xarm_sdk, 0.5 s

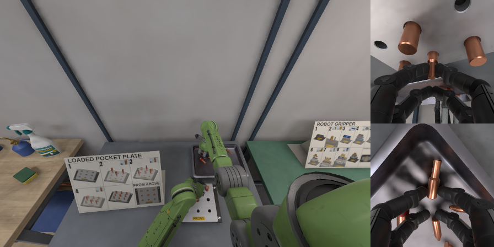R 564 -284 19, 0 0 -100, 54 -84 0, 13, tips 18 -13 147, 18 15 147, -18 11 147, -18 -11 147. L 372 -165 62, 40 -42 -82, 70 71 -2, 3, tips 18 9 146, 18 -10 146, -18 -4 146, -18 6 146. Base. Camera 111 -23 776, 70 -19 -68, -27 -96 0
right.set_servo_cartesian([564.3, -284.3, 19.1, 179.8, 0.2, 32.5])
right.set_gripper_position(85)
right.move_thumb(18.2, -13.5, 147.0)
right.move_index(18.4, 15.1, 147.0)
right.move_middle(-18.4, 11.1, 146.8)
right.move_ring(-18.4, -11.2, 146.8)
left.set_servo_cartesian([372.1, -164.7, 61.6, -178.4, 35.3, 136.2])
left.set_gripper_position(23)
left.move_thumb(18.3, 9.2, 146.0)
left.move_index(18.4, -10.2, 145.9)
left.move_middle(-18.4, -4.2, 145.6)
left.move_ring(-18.4, 5.7, 145.5)
base.move(0.0, 0.0, 0.0)

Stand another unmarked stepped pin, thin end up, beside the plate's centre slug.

right.set_servo_cartesian([564.1, -284.0, 16.1, 179.9, 0.3, 32.4])
right.set_gripper_position(0)
right.move_thumb(18.4, -1.4, 140.8)
right.move_index(18.4, -3.2, 138.7)
right.move_middle(-18.4, -7.4, 139.0)
right.move_ring(-18.4, 7.5, 138.9)
left.set_servo_cartesian([372.1, -164.8, 60.7, -178.4, 35.3, 136.2])
left.set_gripper_position(0)
left.move_thumb(18.4, -10.3, 135.5)
left.move_index(18.4, 17.5, 130.0)
left.move_middle(-18.4, 21.2, 129.2)
left.move_ring(-18.4, -20.3, 130.0)
base.move(0.1, 0.1, 0.0)
